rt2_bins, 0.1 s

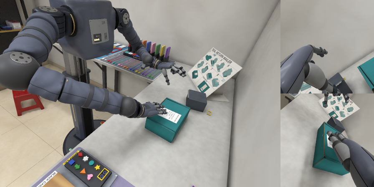R 519 -113 921, 7 23 -97, 27 93 24, 30, tips 55 104 75, 27 144 96, 4 153 102, -17 141 102, -40 123 85. L 530 194 1023, 77 -5 -64, -64 6 -77, 96, tips 15 12 123, 24 -106 124, 6 -106 126, -10 -40 66, -21 -39 59. Base. Camera 709 -592 1414, -38 74 -56, 85 52 12

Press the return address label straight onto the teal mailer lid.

0 125 112 137 129 129 116 177 128 128 128 128 128 130 128 128 128 128 128 128 128 128 128 128 128 128 128 128 128 0 128 128 128 128 128 128 128 128 128 128 128 128 128 128 128 128 128 128
